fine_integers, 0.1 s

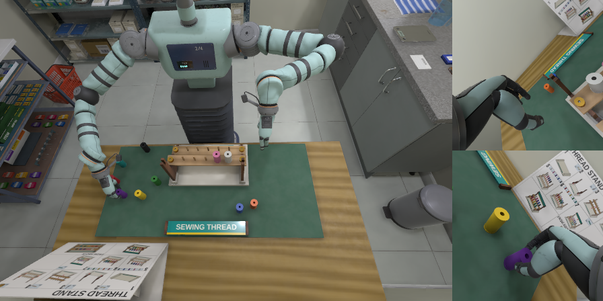R 570 -341 58, 0 0 -100, 96 27 0, 12, tips 13 21 104, 14 56 105, 5 36 58. L 446 269 269, 0 0 -100, -100 0 0, 25, tips 13 -13 104, 13 -65 105, 6 -37 62. Base. Camera 830 178 913, -48 -5 -88, -1 100 -5
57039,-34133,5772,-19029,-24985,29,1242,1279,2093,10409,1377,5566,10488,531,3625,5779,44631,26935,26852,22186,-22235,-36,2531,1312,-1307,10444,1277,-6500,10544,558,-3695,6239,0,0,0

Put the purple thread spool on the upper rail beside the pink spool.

57046,-34141,5730,-19028,-24987,36,0,1458,3787,9937,1582,3940,9931,530,3625,5522,44653,26920,26848,22185,-22235,-38,2537,1301,-1233,10443,1272,-6519,10545,559,-3697,6250,-5,-3,0
